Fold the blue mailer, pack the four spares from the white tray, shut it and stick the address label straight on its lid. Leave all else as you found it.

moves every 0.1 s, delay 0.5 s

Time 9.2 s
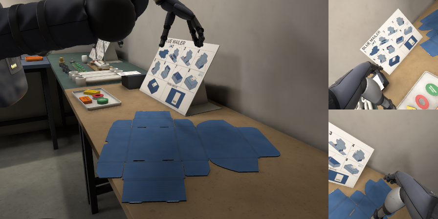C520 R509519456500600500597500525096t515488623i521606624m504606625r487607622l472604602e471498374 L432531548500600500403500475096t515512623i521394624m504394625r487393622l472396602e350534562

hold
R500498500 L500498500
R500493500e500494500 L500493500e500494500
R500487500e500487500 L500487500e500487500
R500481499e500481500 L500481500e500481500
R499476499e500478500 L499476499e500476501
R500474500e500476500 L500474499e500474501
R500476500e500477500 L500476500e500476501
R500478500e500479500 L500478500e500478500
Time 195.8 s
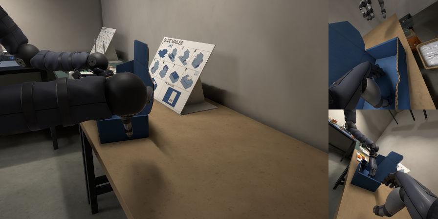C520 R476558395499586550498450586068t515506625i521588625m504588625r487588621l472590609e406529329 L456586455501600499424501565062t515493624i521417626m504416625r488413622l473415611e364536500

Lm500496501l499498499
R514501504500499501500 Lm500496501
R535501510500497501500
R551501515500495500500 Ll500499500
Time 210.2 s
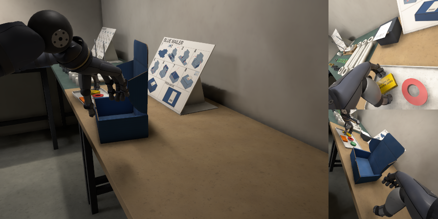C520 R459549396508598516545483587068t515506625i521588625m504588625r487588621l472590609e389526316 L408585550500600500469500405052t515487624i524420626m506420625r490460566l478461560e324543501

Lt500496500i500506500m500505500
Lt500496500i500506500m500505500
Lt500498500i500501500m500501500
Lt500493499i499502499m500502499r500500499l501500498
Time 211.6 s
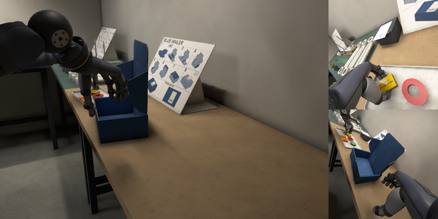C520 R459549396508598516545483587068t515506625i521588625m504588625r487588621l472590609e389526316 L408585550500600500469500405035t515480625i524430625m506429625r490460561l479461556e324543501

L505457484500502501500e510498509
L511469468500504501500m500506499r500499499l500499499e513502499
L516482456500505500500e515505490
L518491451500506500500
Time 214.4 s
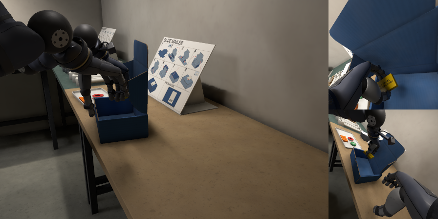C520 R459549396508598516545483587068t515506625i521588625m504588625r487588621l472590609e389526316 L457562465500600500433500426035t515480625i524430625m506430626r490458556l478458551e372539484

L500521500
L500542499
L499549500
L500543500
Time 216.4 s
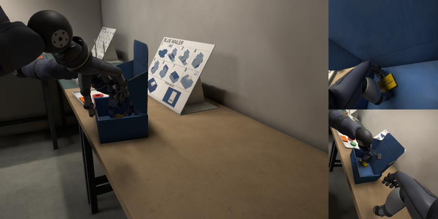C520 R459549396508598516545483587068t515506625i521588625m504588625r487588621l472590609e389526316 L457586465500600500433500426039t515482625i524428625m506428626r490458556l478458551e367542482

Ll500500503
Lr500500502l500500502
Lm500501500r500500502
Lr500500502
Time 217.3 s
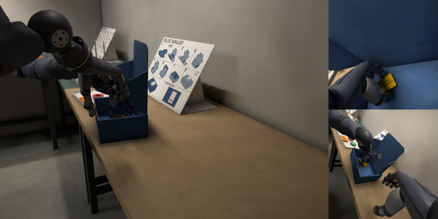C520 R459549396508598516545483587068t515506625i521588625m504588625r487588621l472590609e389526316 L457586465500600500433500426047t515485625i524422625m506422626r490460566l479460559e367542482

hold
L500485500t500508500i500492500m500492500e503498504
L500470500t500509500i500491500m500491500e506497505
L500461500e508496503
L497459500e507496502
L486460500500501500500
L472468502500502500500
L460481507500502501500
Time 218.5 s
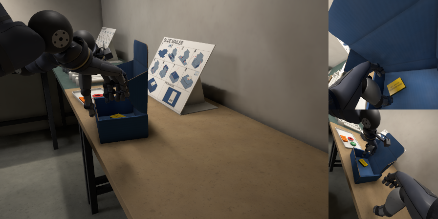C520 R459549396508598516545483587068t515506625i521588625m504588625r487588621l472590609e389526316 L451563466500600500432500427065t515493625i524414625m506413626r490460566l478461559e367541486

L484498548500503500500
L487499549500504501500
L490501550500505501500
L494503550500507500500
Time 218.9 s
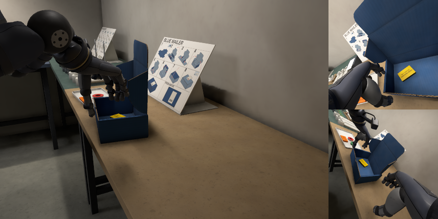C520 R459549396508598516545483587068t515506625i521588625m504588625r487588621l472590609e389526316 L435561476500600500429500430065t515493625i524414625m506413626r490460566l478461559e353544496

L497507549500508500500e476481535
L499518542500507500500e478483528
L501526533500506499500
L500519518
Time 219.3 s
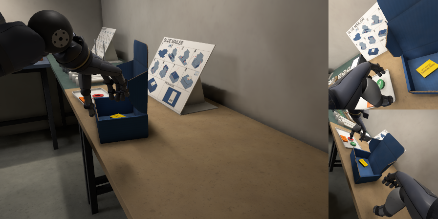C520 R459549396508598516545483587068t515506625i521588625m504588625r487588621l472590609e389526316 L429560497499600500424499435065t515493625i524414625m506413626r490460566l478461559e341540512

hold
hold
L500500499
hold
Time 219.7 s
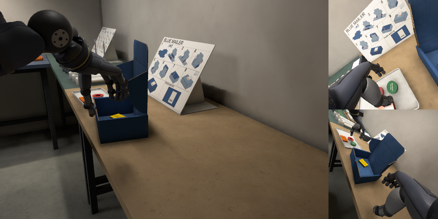C520 R459549396508598515545483587068t515506625i521588625m504588625r487588621l472590609e389526316 L429567515500600500418499443065t515493625i524414625m506413626r490460566l478461559e332533523

hold
L500515500
L500529499
L500532499
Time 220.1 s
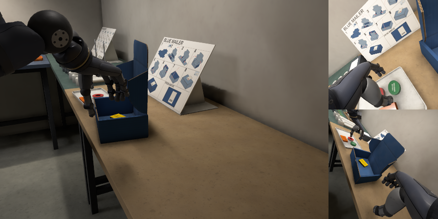C520 R459549396508598516545483587068t515506625i521588625m504588625r487588621l472590609e389526316 L429569516500600500417500444065t515493625i524414625m506413626r490460566l478461559e330533524

L500527500
L500522500
L500515500
L500507500
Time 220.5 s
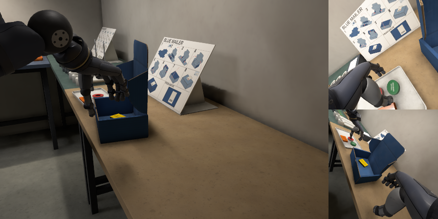C520 R459549396508598516545483587068t515506625i521588625m504588625r487588621l472590609e389526316 L429575516500600500418500443065t515493625i524414625m506413626r490460566l478461559e330534522

hold
hold
L499500500t500496500i500504500m500504500
Lt500495500i500505500m500505500
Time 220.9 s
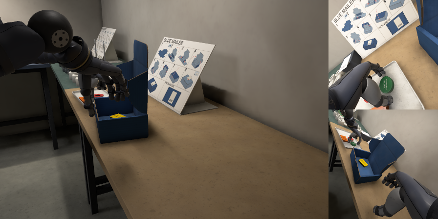C520 R459549396508598516545483587068t515506625i521588625m504588625r487588621l472590609e389526316 L429585516500600500417500444065t515493625i524414625m506413626r490460566l478461559e329536519

L500500500i500505500m500505500
Lt500496500i500505500m500505500
Lt500496500i500505500m500506500
Lt500496500i500505500m500506500
Lt500496500i500505500m500506500
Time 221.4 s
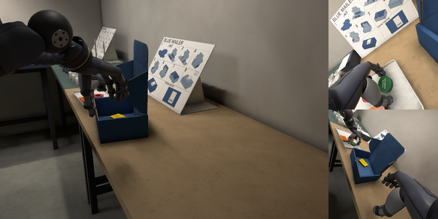C520 R459549396508598516545483587068t515506625i521588625m504588625r487588621l472590609e389526316 L429585516500600500417500444059t515491625i524417625m506416626r490460566l478461559e328536519

Lt500496500i500505500m500506500
Lt500501500i500505500m500501500
Lt500499500i500501500m500502499
Lt500494499i499501499m500503498
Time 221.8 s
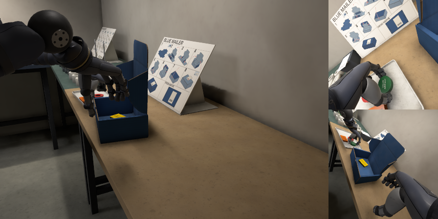C520 R459549396508598516545483587068t515506625i521588625m504588625r487588621l472590609e389526316 L429585516500600500417500444048t515486625i524423625m506423626r490460566l478461559e328536519

Lt500488498i499503499m500505498r500500497l501499498
Lt501486498i499505499m500506498
Lr500500497l501499497
Lm500507499r500500497l501500498
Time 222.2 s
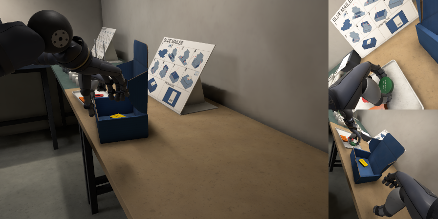C520 R459549396508598516545483587068t515506625i521588625m504588625r487588621l472590609e389526316 L429585516500600500417500444046t515487625i524427626m506425626r490460566l478461559e328536519

Ll500500498
Lr500500497l500500498
L500497500
L500485500i500506499r500499497l500499498
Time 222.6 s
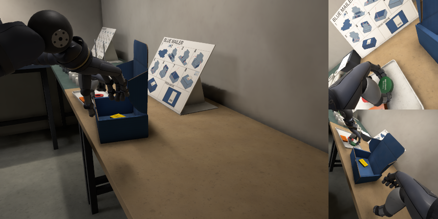C520 R459549396508598516545483587068t515506625i521588625m504588625r487588621l472590609e389526316 L429585516500600500417500444044t515484624i524426625m506426625r490460562l479460556e328536519

L500470500
L500457498500501501500e506492513
L499452494500503501500r500499498l500499498e509491514
L497460480500509500500e507494510
L496472466500515500500
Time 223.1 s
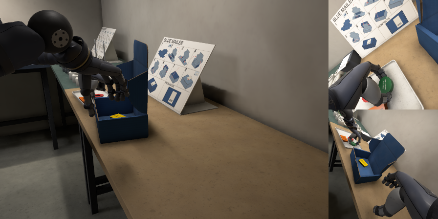C520 R459549396508598516545483587068t515506625i521588625m504588625r487588621l472590609e389526316 L429583516500600500417500444044t515484624i524426625m506426626r490459559l479460554e329535519

L496484456500518500500r499499499l500500499
L498492453500517500500
L504497450500515501500
L510500449500512501500
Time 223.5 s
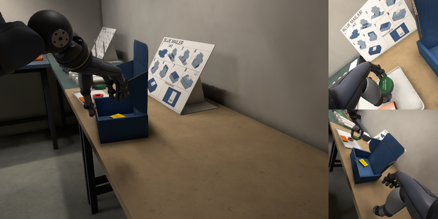C520 R459549396508598515545483587068t515506625i521588625m504588625r487588621l472590609e389526316 L428565512500600500414500449043t515485624i524427625m507426626r490458557l478458552e331532524

L514501448499510500500
L516502448499508500500
L519502450500507500500
L523502452500507500500e533506473
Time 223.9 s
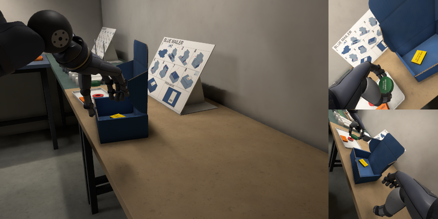C520 R459549396508598516545483587068t515506625i521588625m504588625r487588621l472590609e389526316 L428560493500600501404500471043t515485624i524427625m507426626r489457556l478458551e335535521

L528502456500506500500e535503473
L533502459499504500500e536500471
L536502460499503499500e537498470
L537501461500503499500e536495470
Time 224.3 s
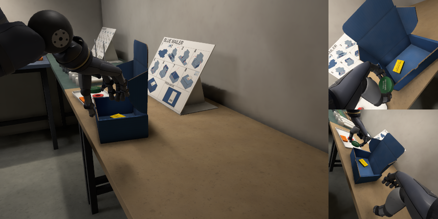C520 R459549396508598515545483587068t515506625i521588625m504588625r487588621l472590609e389526316 L435561471499600500401499484043t515485624i524427625m507426626r489457556l478458551e348540510

L537501462500504500500
L534501465499504500500
L521501478
L507500493
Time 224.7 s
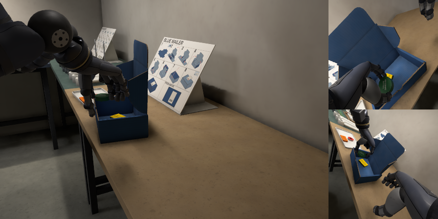C520 R459549396508598515545483587068t515506625i521588625m504588625r487588621l472590609e389526316 L449562452499600500400499491043t515485624i524427625m507426626r489457556l478458551e364540497

L500500501500500499500
hold
L499503501
L500521500
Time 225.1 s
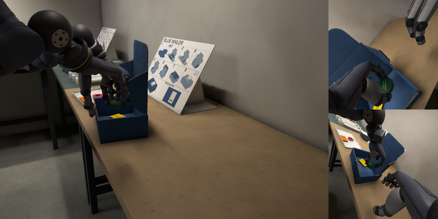C520 R460549396508598516545483587068t515506625i521588625m504588625r487588621l472590609e389526316 L462562438499600500400499496043t515485624i524427625m507426626r489457556l478458551e377537486

L500540500
L499547501
L499543501
L499532500
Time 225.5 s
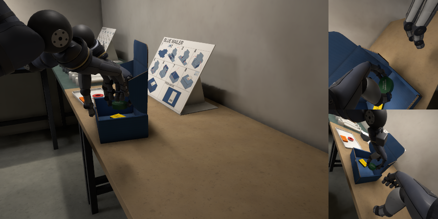C520 R459549396508598515545483587068t515506625i521588625m504588625r487588621l472590609e389526316 L462563439500600500400500496043t515485624i524427625m507426626r489457556l478458551e377537486

L500519500
L500508500
hold
hold
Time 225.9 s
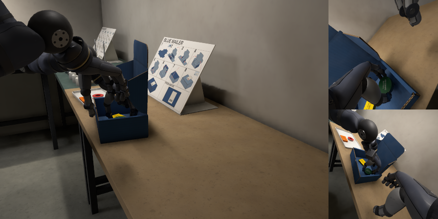C520 R459549396508598516545483587068t515506625i521588625m504588625r487588621l472590609e389526316 L462581439499600500400499496043t515485624i524427625m507426626r489457556l478458551e372539485

Lt500494499i499503499m500503499
Lt500501500i500501500m500501500
Lt500501500i500498500m500498500
Lt500502500i500497500m500497500
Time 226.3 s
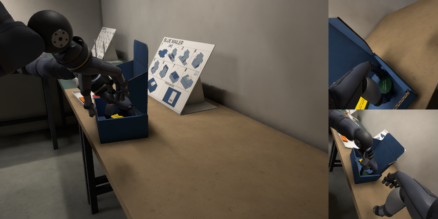C520 R459549396508598516545483587068t515506625i521588625m504588625r487588621l472590609e389526316 L462585439500600500400500496043t515485624i524427625m507426626r489457556l478458551e371540484

Lt500503500i500496500m500496500
Lt500505500i500493500m500493500r500501502l500501501
Lt500503500r500501504l500500503
Lt500501500l501501503
Lt500499500r500501507l501502506
Li499499500
Ll500500503
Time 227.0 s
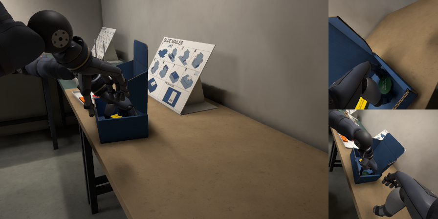C520 R459549396508598516545483587068t515506625i521588625m504588625r487588621l472590609e389526316 L462586439500600500400500496051t515488624i524423625m507422626r489457556l478458551e371540484

Lr500500502l501500502
hold
hold
L500485500t500506500i500494500m500494499e504497504
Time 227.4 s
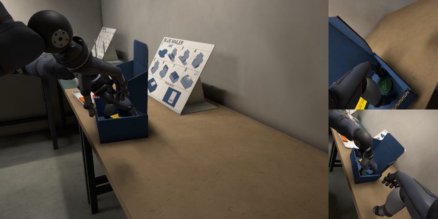C520 R459549396508598516545483587068t515506625i521588625m504588625r487588621l472590609e389526316 L462586439500600500400500496057t515490624i524418625m507417626r490459562l478460556e371540484

L500469500e507496505
L500458500m500496500e509495504
L498456502
L488461512
L476472524
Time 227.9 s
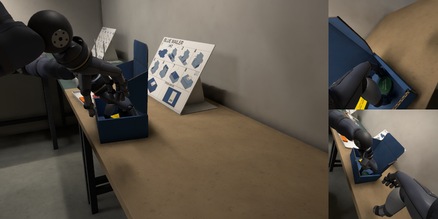C520 R459549396508598516545483587068t515506625i521588625m504588625r487588621l472590609e389526316 L462585439500600500400500496057t515489624i523417625m507417626r490459566l479461559e372539485

L468485533
L464494538500501501500
L463498539
L464498539500501500500e464499538
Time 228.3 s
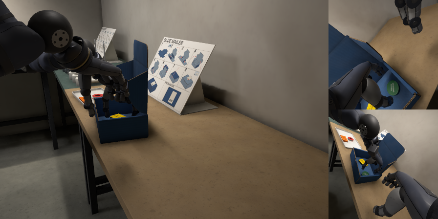C520 R459549396508598516545483587068t515506625i521588625m504588625r487588621l472590609e389526316 L462568439500600500400500496068t515495624i523412625m507412625r490459566l479461559e374538488

L468499541500502500500
L472498545
L477498548500502501500
L481498549
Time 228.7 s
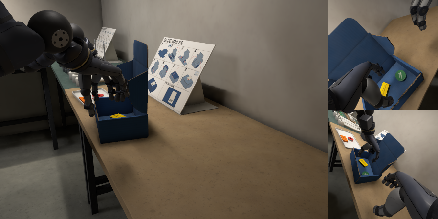C520 R459549396508598516545483587068t515506625i521588625m504588625r487588621l472590609e389526316 L448561454500600500400500496068t515495624i523412625m507412625r490459566l479461559e360540501

L484498550500502500500
L486499551500502500500
L487500551500503500500
L488501552500503500500
